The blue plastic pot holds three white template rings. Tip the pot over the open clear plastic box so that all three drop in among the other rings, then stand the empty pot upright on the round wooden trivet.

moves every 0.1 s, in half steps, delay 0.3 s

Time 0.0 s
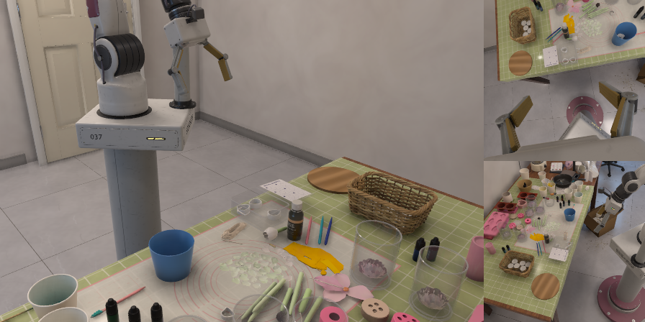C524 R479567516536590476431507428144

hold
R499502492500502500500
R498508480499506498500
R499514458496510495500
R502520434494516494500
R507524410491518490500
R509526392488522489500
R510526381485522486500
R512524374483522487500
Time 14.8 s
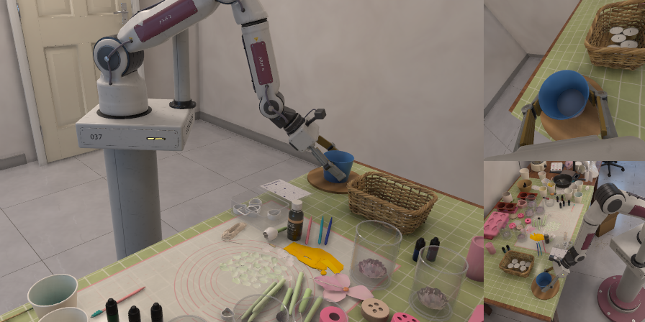C524 R576628528576564489475513404086

hold
R500502500500500500535
hold
hold
hold
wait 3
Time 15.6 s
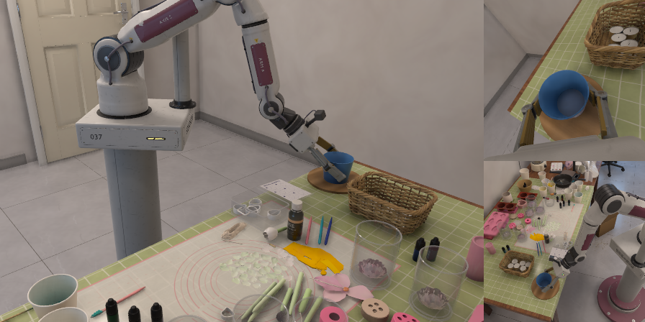C524 R576628528576564489475512404090

hold
R498498501
R492492501
R480480502
R462460506
R446442509
R436420510
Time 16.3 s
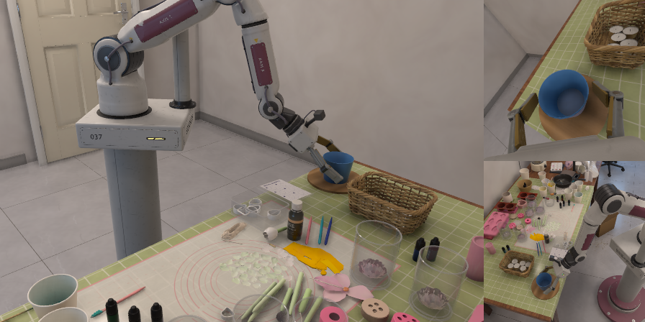C524 R575628528576564489475513404121

R432408509
R435402508
R444408508
R458424505
R470444505
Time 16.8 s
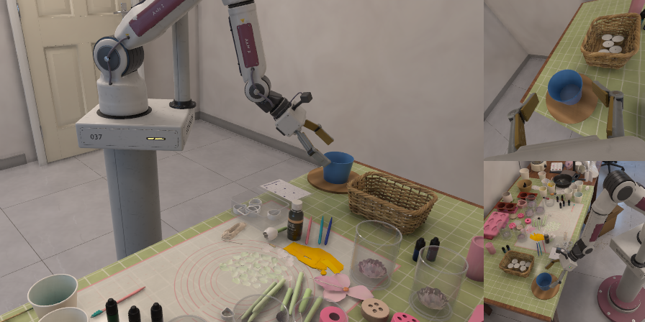C524 R564614530576564489475513404121

R484468503
hold
R498496501
hold
hold
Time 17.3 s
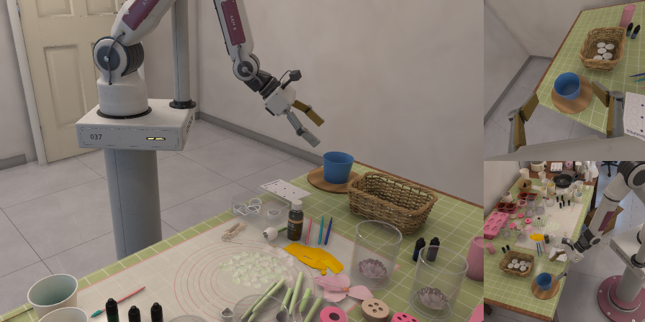C524 R557602531576564489475513404121

hold
hold
hold
hold
hold
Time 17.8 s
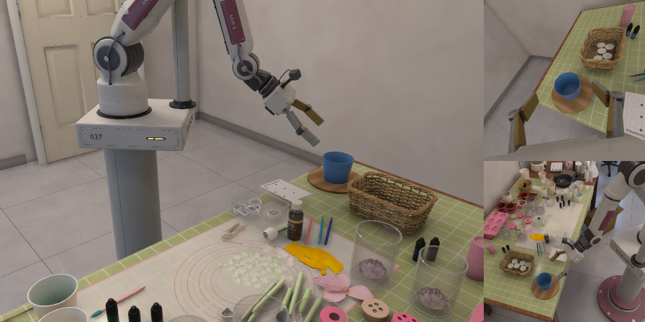C524 R557601531576564489475513404121

hold
hold
hold
hold
hold
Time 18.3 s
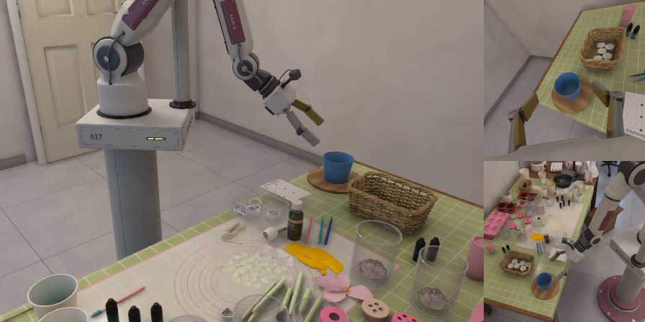C524 R557601531576564489475513404121

done
